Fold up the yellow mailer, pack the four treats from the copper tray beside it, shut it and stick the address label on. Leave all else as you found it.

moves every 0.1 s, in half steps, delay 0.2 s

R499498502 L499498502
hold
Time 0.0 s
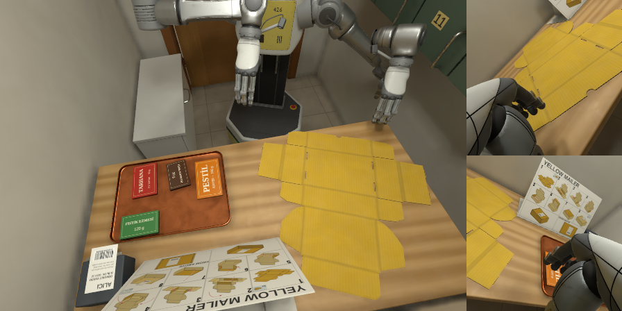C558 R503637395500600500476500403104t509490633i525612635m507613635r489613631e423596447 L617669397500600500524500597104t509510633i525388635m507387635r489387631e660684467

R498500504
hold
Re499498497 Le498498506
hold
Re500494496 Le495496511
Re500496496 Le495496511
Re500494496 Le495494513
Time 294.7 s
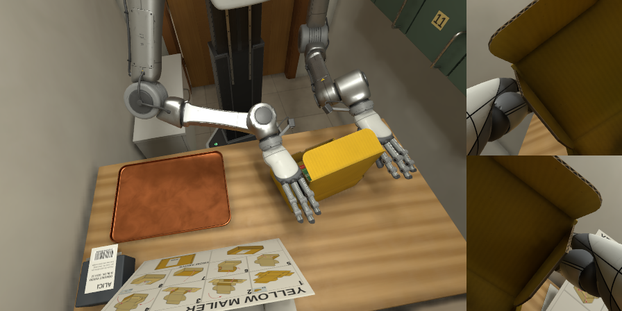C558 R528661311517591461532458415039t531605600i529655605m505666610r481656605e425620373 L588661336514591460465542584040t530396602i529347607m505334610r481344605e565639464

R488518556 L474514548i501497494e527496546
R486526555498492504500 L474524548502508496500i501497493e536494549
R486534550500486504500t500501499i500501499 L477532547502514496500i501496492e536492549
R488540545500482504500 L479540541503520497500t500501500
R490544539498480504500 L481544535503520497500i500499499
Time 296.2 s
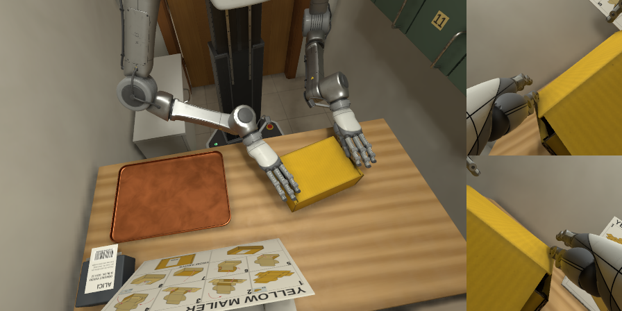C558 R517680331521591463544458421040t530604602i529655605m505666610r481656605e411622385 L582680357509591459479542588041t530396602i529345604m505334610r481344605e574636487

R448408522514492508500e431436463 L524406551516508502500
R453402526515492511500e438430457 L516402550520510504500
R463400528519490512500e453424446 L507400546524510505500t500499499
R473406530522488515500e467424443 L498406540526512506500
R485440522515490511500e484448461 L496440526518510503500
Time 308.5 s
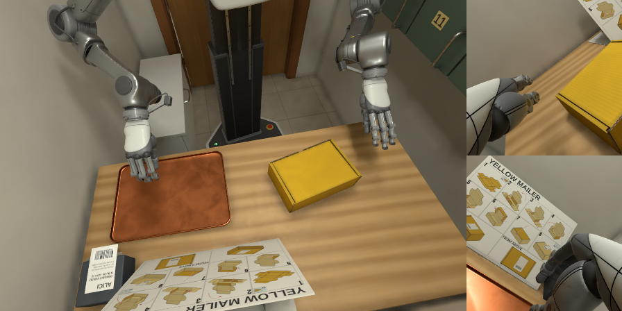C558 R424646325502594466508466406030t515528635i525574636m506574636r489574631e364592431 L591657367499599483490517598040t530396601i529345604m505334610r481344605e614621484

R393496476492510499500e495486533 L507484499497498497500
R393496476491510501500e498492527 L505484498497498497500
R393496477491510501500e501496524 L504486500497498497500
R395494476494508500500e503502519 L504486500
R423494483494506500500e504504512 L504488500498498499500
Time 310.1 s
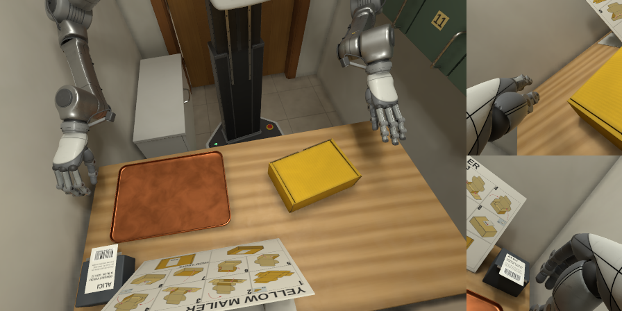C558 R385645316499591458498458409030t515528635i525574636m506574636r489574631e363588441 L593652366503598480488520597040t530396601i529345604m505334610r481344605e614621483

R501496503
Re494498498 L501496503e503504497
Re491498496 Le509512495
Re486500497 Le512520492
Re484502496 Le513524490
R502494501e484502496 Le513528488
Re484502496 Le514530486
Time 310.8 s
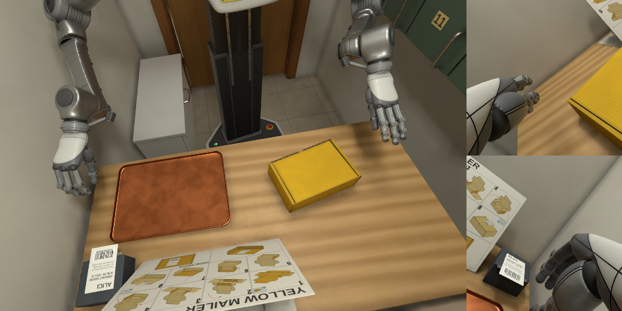C558 R385645316499591458498458409030t515528635i525574636m506574636r489574631e360588440 L593652366503598480488520597040t530396601i529345604m505334610r481344605e616625482

Re484502496 Le517532485
R501498503e484502496 Le518530483
Re486502497 Le516528483
Re489502495 L499500502e513526484
Re493502497 Le510522487
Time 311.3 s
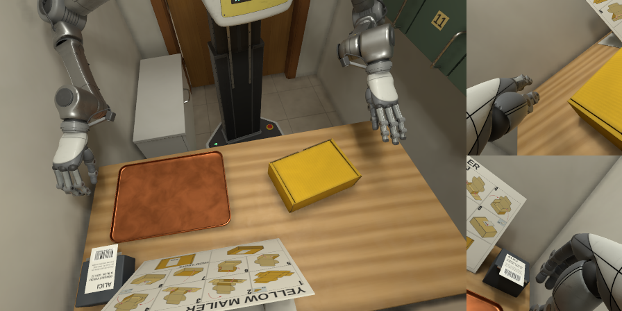C558 R385645316499591458498458409030t515528635i525574636m506574636r489574631e356588439 L593652366503598480488520597040t530396601i529345604m505334610r481344605e620633479

R501498503e494502498 Le508516490
Re496502498
hold
hold
hold
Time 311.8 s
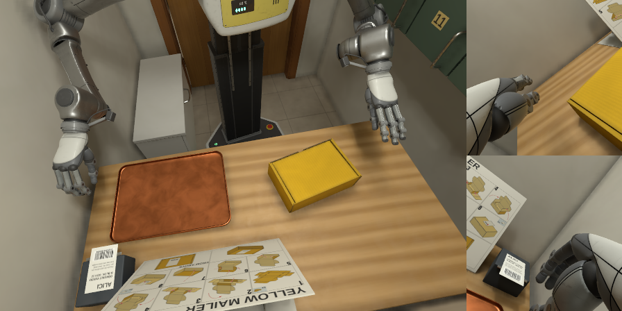C558 R385645316499591458498458409030t515528635i525574636m506574636r489574631e355589439 L593652366503598480488520597040t530396601i529345604m505334610r481344605e622637476

hold
Re506514502
Re514538512
Re525564523
R501498503e535582525
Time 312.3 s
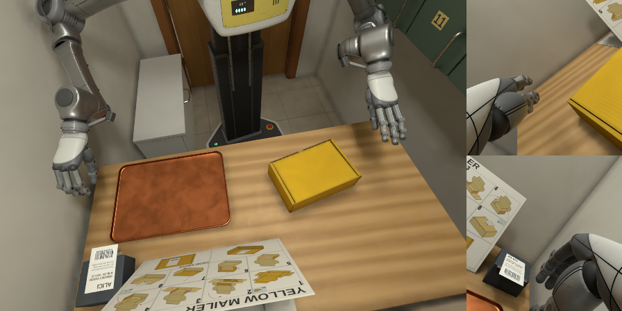C558 R385645316499591458498458409030t515528635i525574636m506574636r489574631e356592440 L593652366503598481488520597040t530396601i529345604m505334610r481344605e622636477

Re543588522
Re551592519
Re559596514 L501500503
Re569600507
Re579600498
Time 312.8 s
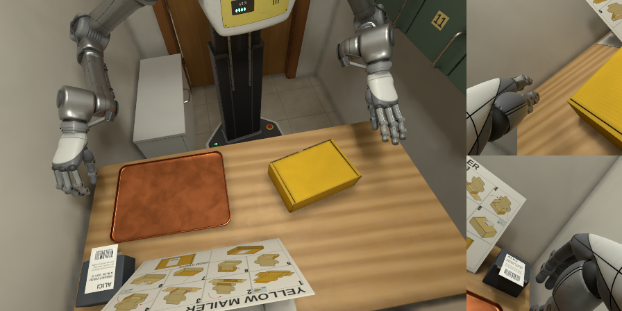C558 R385645316500591458498458409030t515528635i525574636m506574636r489574631e368614446 L593652366503598481488520597040t530396601i529345604m505334610r481344605e622636477

Re590602487
Re599600474
Re608596462
Re616588448 L501498503
R499498502e622580434
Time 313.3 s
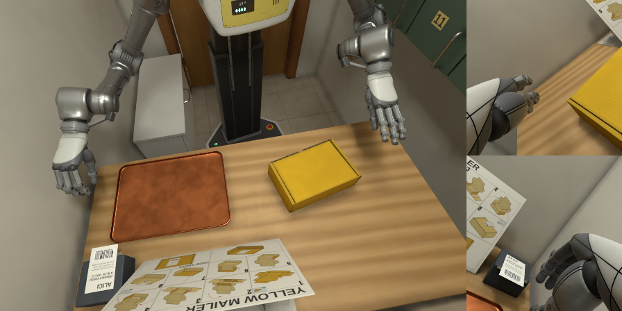C558 R385645316500590457498457410030t515528635i525574636m506574636r489574631e392640442 L593652366503598481488520597040t530396601i529345604m505334610r481344605e622636477

Re614562428
Re570532451
R499498502
hold
hold
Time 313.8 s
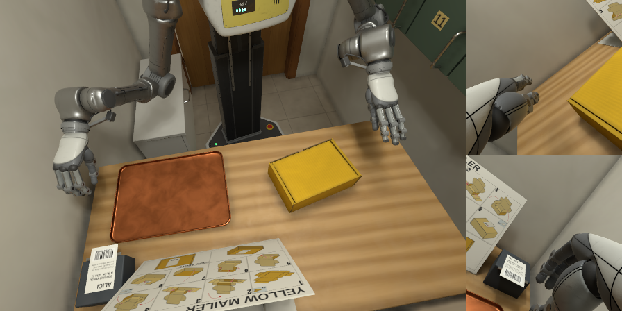C558 R386645316500590457498457410030t515528635i525574636m506574636r489574631e413653430 L593652366503598481488520597040t530396601i529345604m505334610r481344605e622636477

R500500500
R501504492487496499500
R503508486475492498500
R502510486468492498500
R502510484466492499500
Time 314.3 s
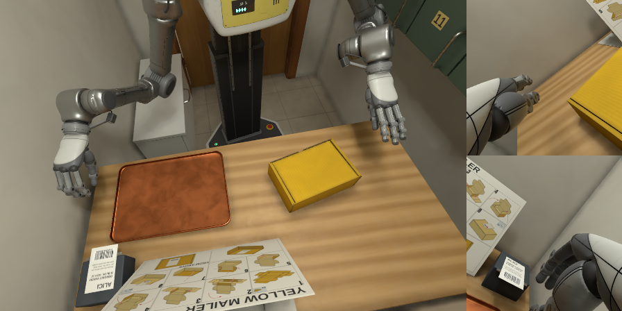C558 R386646314501587450500450413030t515528635i525573636m506574636r489574631e415653432 L593652366503598481488520597040t530396601i529345604m505334610r481344605e622636477

R503514482466490499500
R502516479467490497500
R503518477467490497500e478490521
R504524476467490497500e465484516
R505540467469492496500e455482503
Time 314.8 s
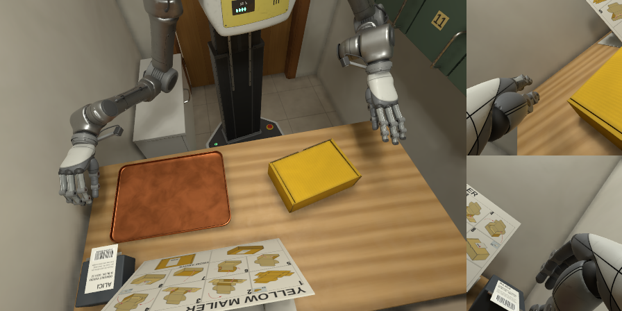C558 R387649307508568427506427432030t515528635i525573636m506574636r489574631e414652438 L593652366503598480488520597040t530396601i529345604m505334610r481344605e622636477

R503556460473494498500e473492476
R504568454484496498500
R506568453
R508546471
hold
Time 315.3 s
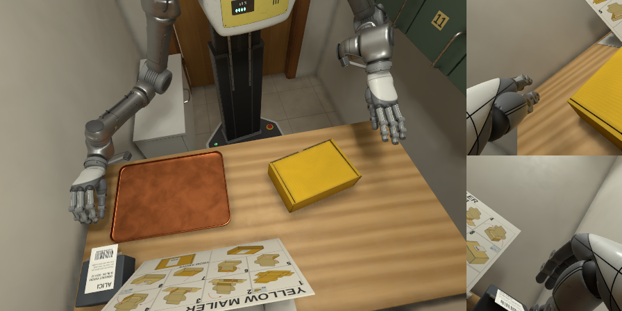C558 R388664296512553416507415447030t515528635i525573636m506574636r489574631e412652430 L593652366503598480488520597040t530396601i529345604m505334610r481344605e622636477

hold
hold
hold
hold
R500498500
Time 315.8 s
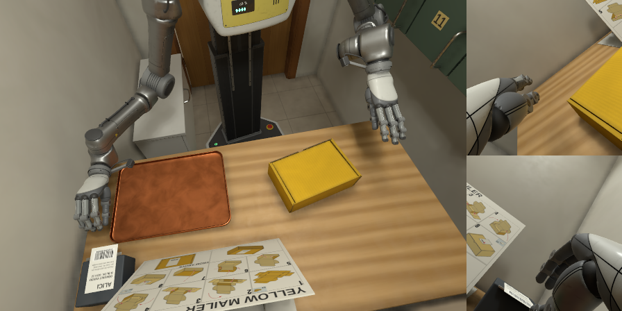C558 R389666295513553416508416447030t515528635i525573636m506574636r489574631e413653429 L593652366503598480488520597040t530396601i529345604m505334610r481344605e622636477

R498498499
hold
hold
hold
R506522474
R512542451
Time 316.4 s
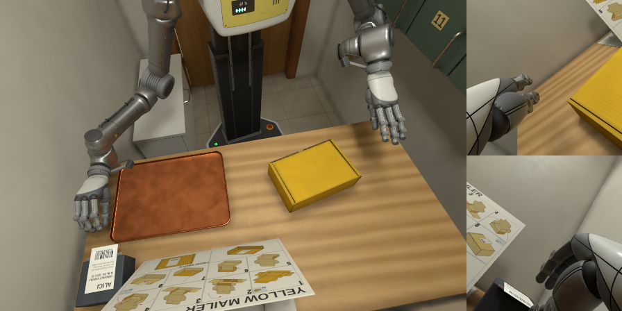C558 R388666294513554417508416447030t515528635i525573636m506574636r489574631e412653428 L593652366503598480488520597040t530396601i529345604m505334610r481344605e622636477

R514538441
R511522448499502502500
R507508457
R505502467
R503498482
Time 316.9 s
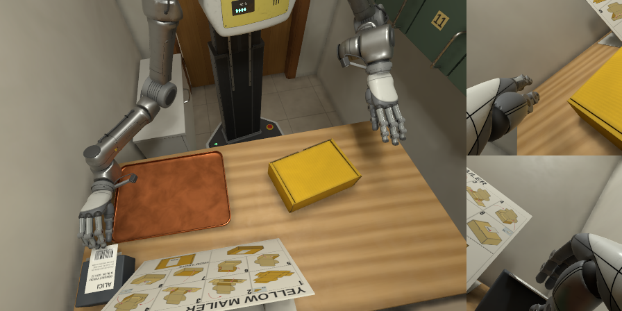C558 R391673282512553416508415448030t515528635i525573636m506574636r489574631e417653413 L593652366503598481488520597040t530396601i529345604m505334610r481344605e622636477

hold
R500498500
hold
Rt501503500i500497500m500497500r500499500
Rt501506500i500494500m500494500r500496500
Rt501506500i500494500
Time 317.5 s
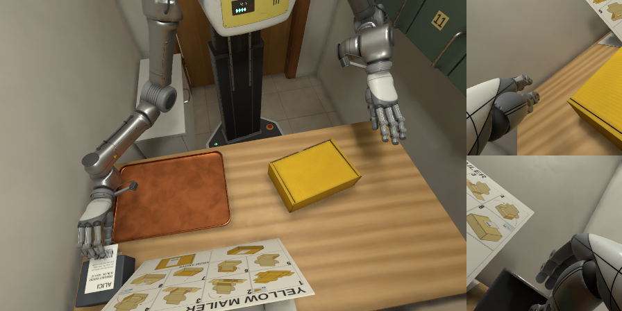C558 R391674278512553416508415447030t515528635i525573636m506574636r489574631e417653410 L593652366503598480488520597040t530396601i529345604m505334610r481344605e622636477

Rt501506500i500494500m500494500r500496500
Rt501505500i500494500m500494500r500496500
Rt501505500i500494500m500494500r500496500
Rt501505500i500493500m500494500r500496500
Rt501505500i500498499m500499499r500496500
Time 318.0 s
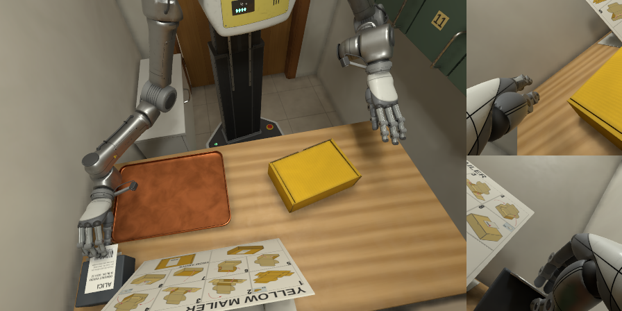C558 R391674278512553416508415447012t516536635i525564636m506565636r489568631e417653410 L593652366503598480488520597040t530396601i529345604m505334610r481344605e622636477

Rt501505500r500496500
Rt501505500i500500499m500500499r500496500
Rt500501499i500498499r500495500
Rt501507497i499494498m500497499r500494500
Rt500506497
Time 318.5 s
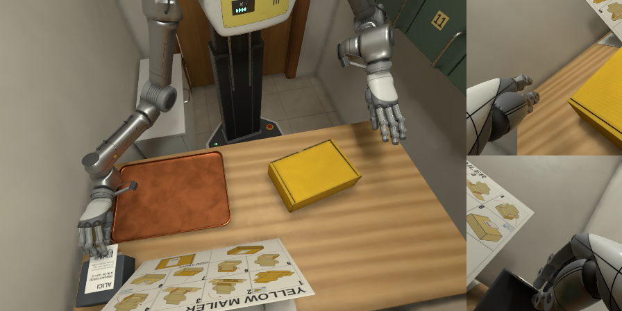C558 R391674278512553416508415447005t517542635i525563636m506564636r489562631e417653410 L593652366503598480488520597040t530396601i529345604m505334610r481344605e622636477

Rt500506498m500497499r500499500
Rt500505499i499495499r500498499
Rt500505499i499494499m500497499
Rt500507498i499494498 Le466526499
Rt500508497i499493498m500496499 Le432550498
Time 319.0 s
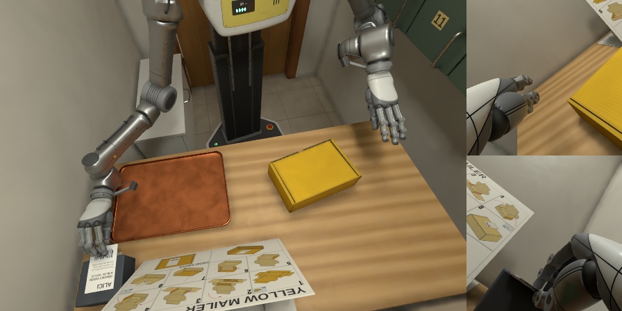C558 R391673278512553416508415448002t518544634i525562635m507562635r489559632e417653410 L593652366503598480488520597040t530396601i529345604m505334610r481344605e622636477

Rt500509496i499492497 Le414560495
Rt500510496m500495498r500497499 Le409556491
Rt500510496i499491497 Le405552485
Rt500511496 Le403546479
Rt500512496i498490497m499495498 Le400540474
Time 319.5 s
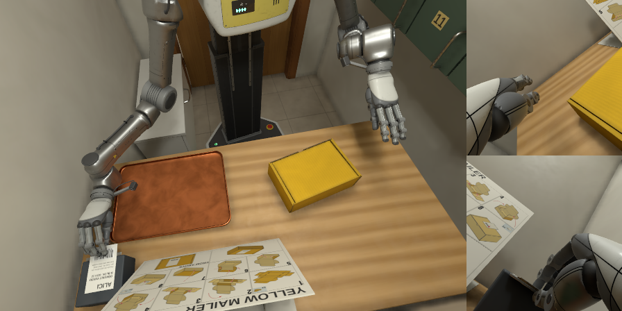C558 R391673278512553416508415448000t518545633i525561635m507562635r489559631e417653410 L593652366502598480488520597040t530396601i529345604m505334610r481344605e601650476

Rt500513495i498490496r500496498 Le406532472
Rt500513495
Rt500512496 Le478506491
Rt500512496r500497499
Rt500512495
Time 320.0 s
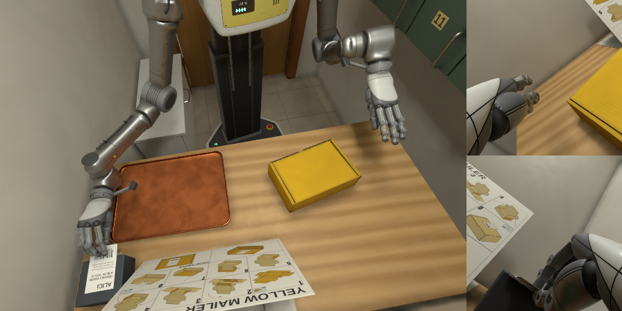C558 R391673278512553416508415448000t518546633i525561635m506562635r489559631e417653410 L593652366503598480488520597040t530396601i529345604m505334610r481344605e583656472

Rt500512495
Rt500512495e490498504
Rt500512496e477494510
Rt499512496m500495498e467490512
R500502504t499512496e468488510
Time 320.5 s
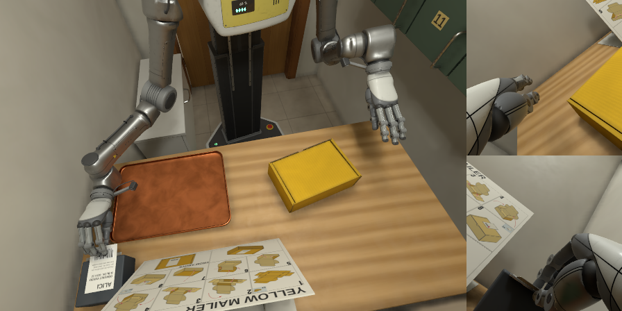C558 R391673278512553416508415448000t518546633i525561635m506562635r489559631e415652411 L593652366503598480488520597040t530396601i529345604m505334610r481344605e583657471

R500498504t499512495r500496498e477492510
R500490504t499511495e485496509
R500480506t499511495
R498466510t499511496i498490496
R497446518t499512496r500499500
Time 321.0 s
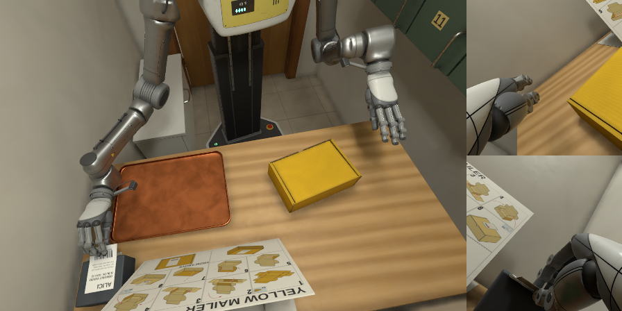C558 R391672278512553416508415448000t518546633i525560635m506560635r489558631e410651414 L593652366503598481488520597040t530396601i529345604m505334610r481344605e583657471

R496424524t499511496r500501501
R497408529t498511496r500501501e394442554
R502398531t498511496m500496498
R520410534498498499500t498511496r500499500 L501502503501504498500
R538428535t498511496 L503506503503510499500
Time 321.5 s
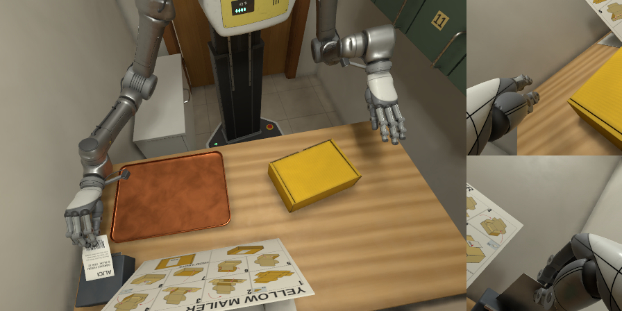C558 R390655283511554416508416447000t518547633i524559635m506560635r489557631e385636426 L593652366503598480488520597040t530396601i529345604m505334610r481344605e583656471

R564454535500496500500t498511496 L506508502503512499500
R591474537t498511495r500499500e464444494 L506508500502512501500
R603488538500494500500t498511495e485476494 L504508502502512501500
R605492539t498511496e496494490 L503508503502512501500
R605494539500494500500t498511496r500499500e503504488 L503508503503514499500
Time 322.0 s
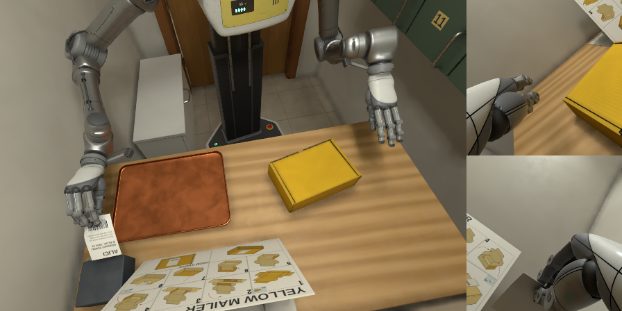C558 R405642292513553416509415447000t518547633i524559635m507560635r489556631e364612426 L593654366502598482497518598040t530396601i529345604m505334610r481344605e588655473

R606494537500494500500t497511496 L503506503503514499500
R606494537500494500500t497511496 L503506503504512502500
R606496537500494500500t497511496r500499500 L504508502504512502500
R606496537500494500500t497511496e523532481 L504508502503512499500
R605496539500494500500t497511495 L503508503503514499500
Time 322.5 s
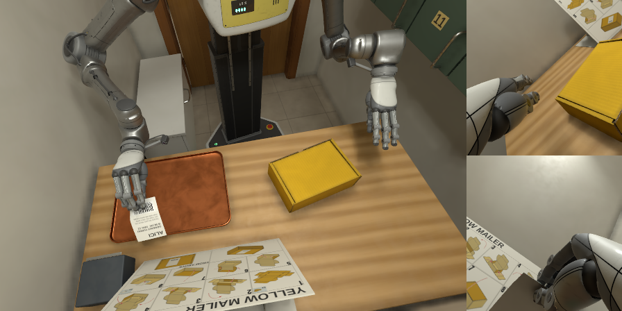C558 R433641302516553417511415448000t518547633i524559635m507560635r489555631e366615421 L594656366500599485508515599040t530396601i529345604m505334610r481344605e594653473

R605496539501494498500t497511495r500499499 L503508503502514501500
R605496539500494500500t497510496e539548479 L503508503502512501500
R603496538500494500500t497510496r500499500e552560489 L504508502503512499500
R605496539500494500500t496510496i499492497e558562491 L504508502503514499500
R605496539500494500500t496511496e560556486 L504506502502514501500
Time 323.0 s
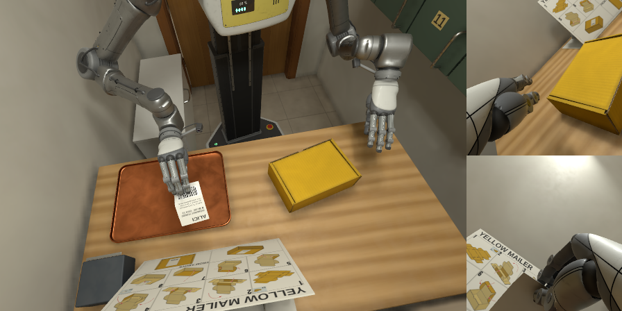C558 R461641311519553418513416448000t518547633i524559635m507560635r489553630e377627417 L594659367500599488520512597040t530396601i529345604m505334610r481344605e600650474

R605496539500494500500t496511496e563554483 L503506503502512501500
R603496538501494498500t496511496e568552482 L501508503503512499500
R603496538501494498500t496511496e573552485 L501508503504512500500
R604496536500494500500t496510496e578550489 L503508503504512500500
R603496538500494500500t496510495 L503506503502512501500
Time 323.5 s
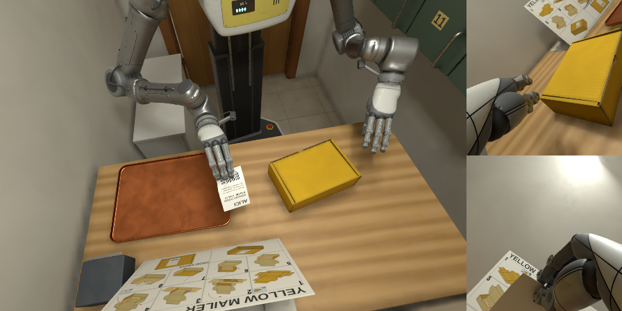C558 R489640321523554419515416448000t518547633i525559635m507560635r489553631e395642414 L595661367499600490532509594040t530396601i529345604m505334610r481344605e606648474

R603498538500494500500t496510495 L502506501502514501500
R603498538500494500500t496510496 L502506501503514499500
R603498538500494500500t496511496e592534501 L501508503503512499500
R603496538501494498500t496511497e595530506 L501508503502512501500
R603500538501494498500t495511496e592526508 L499506502502512501500
